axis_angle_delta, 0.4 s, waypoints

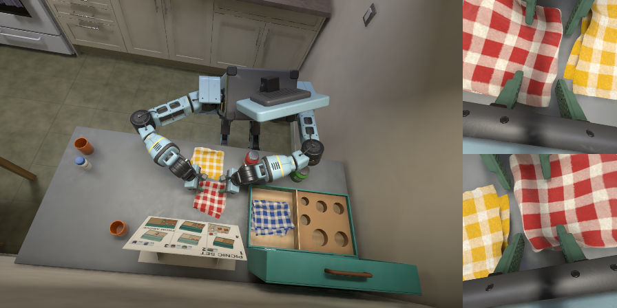R 491 -277 17, 9 47 -88, 99 -13 3, 50. L 501 -181 17, -3 -49 -87, -99 13 -4, 50. Base. Camera 837 -299 1111, -42 15 -90, 6 99 13

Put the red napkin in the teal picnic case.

right position: 0.0 0.0 -0.3; rotation: -0.22 0.96 -0.19 0.3; gripper: 4.5
left position: 0.0 0.0 -0.2; rotation: 0.64 0.77 -0.03 0.3; gripper: 4.5
base: 0.0 0.0 0.0
